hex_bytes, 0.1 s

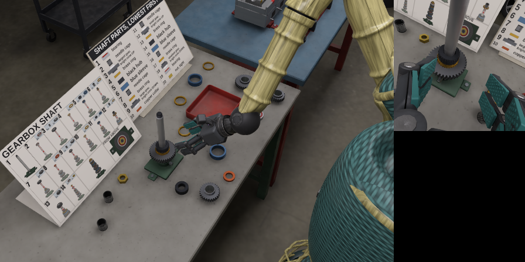R -31 1092 871, -74 64 22, 29 1 96, 76. Base. Camera 1223, 0 77 64, 100 0 0

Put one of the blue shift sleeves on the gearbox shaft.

79C8687D4762808890516800800800
